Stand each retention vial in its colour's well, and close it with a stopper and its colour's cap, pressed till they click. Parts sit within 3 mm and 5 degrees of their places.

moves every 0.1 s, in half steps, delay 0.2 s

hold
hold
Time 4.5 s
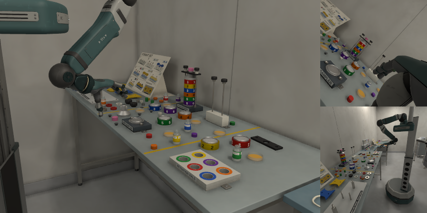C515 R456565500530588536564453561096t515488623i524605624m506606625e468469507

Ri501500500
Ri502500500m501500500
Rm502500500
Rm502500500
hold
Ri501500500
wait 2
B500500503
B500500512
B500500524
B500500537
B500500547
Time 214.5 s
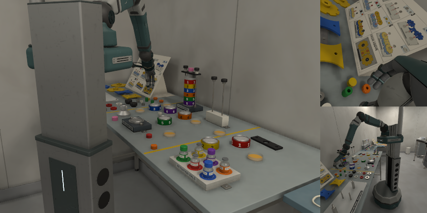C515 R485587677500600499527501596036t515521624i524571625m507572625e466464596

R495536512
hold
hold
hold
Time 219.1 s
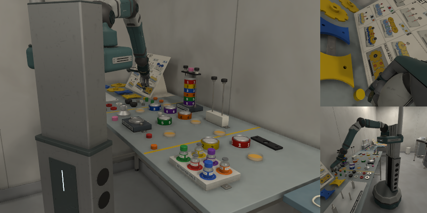C515 R478593686500600500522500597000t521544581i517547624m507544574e462474600

Rt495455541i504549501m499538547
Rt496446526i506539498m501559537
Rt498461507i506526495m502546517
Rt499482498m502528502
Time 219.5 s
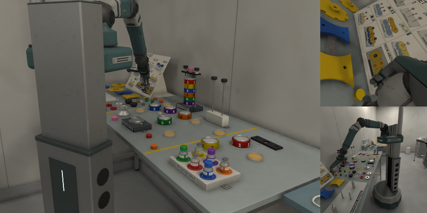C515 R478593686500600500523500597064t516507625i520594628m505577623e462474600

Rt499494498m500511499
hold
hold
Rt500514501i501491500m500488500
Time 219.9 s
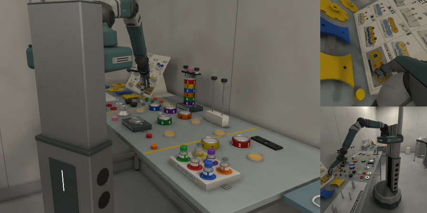C515 R478593686500600500523500597096t515489623i523602626m506605625e462474600

Rt500516501
Rt500515501i500491499m500488500
Rt500512500i500492499m500488500
Rt500513500i500490500m500488500
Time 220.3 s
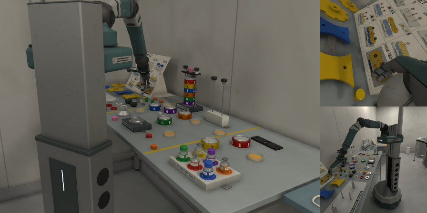C515 R478593686500600500523500597074t515504624i524592626m506594625e462474600

Rt500513500i500488500m500488500
Rt500511500i500488500m500488500
Rt500499500i500497500m500496500
Rt501502500i500499500m500498500
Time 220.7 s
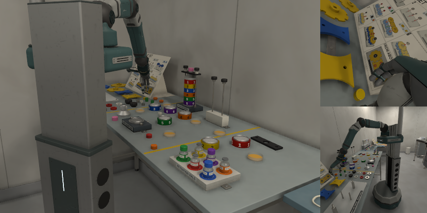C515 R478593686500600500523500597045t515518625i524578625m506578625e462474600

Rt500502500i500495500m500496500
Ri500495500
Rt500501500i500499500m500499500
Rt500506499i500498499m500498499
Rt500500499i500499500m501500500
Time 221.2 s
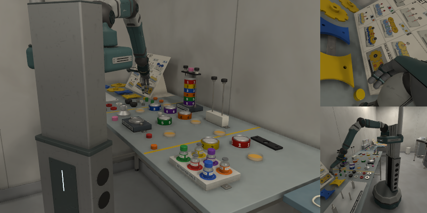C515 R478593686500600500523500597038t515520625i524574626m506573625e462474600

R500508504t500503500i500497500m500498500
R501522510i500497500m500496500
R503536514i500499500m500499500
R505544514t500506499i500497500m500497500
R503542510t500502500i500499500m500499500
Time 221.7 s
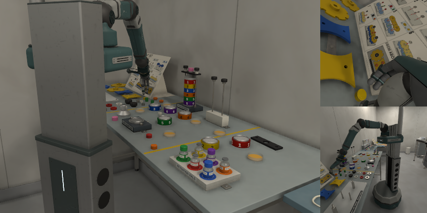C515 R478597687500600500522500597031t515524624i524571625m506570625e462479600

R502532504t500505499i500497499m500497499
R500518502t500498500i500499500m500500501
R500508500
R500502500t500497501i500501501m500501501
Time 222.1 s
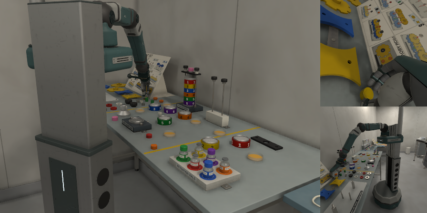C515 R479604689500600500522500597025t515528624i524568625m506568625e463487601

hold
Rt500504500i500495500m500494499
Rt500505500i500494500
Rt500505500i500494500m500494500
Rt500504500i500494500m500495500
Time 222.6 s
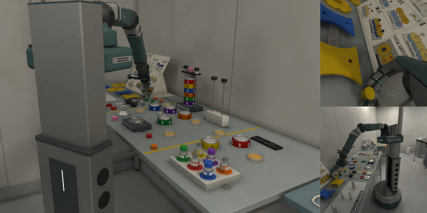C515 R479604689500600500522500597022t515528624i524565626m506565625e462488601

Rt500501500i500498500m500499500
Rt500505499i499498499m500499499
Rt501510497i499497498m500498498
Rt501512497i499495498m500496498
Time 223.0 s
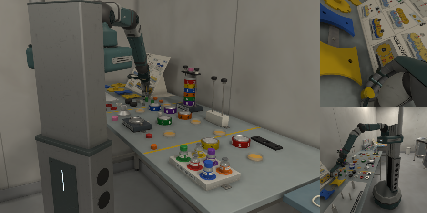C515 R479604689500600500522500597020t515528625i524563626m506563626e462487601

Rt501510497
Rt501510497i499493498m500495498
hold
hold
R500470500
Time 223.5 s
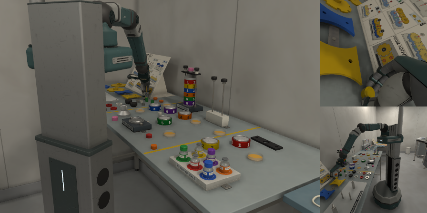C515 R479604689500600500522500597018t515530624i524563625m507563625e462487601

R500438496
R506410482
R513408461498502500500
R524424432500506500500
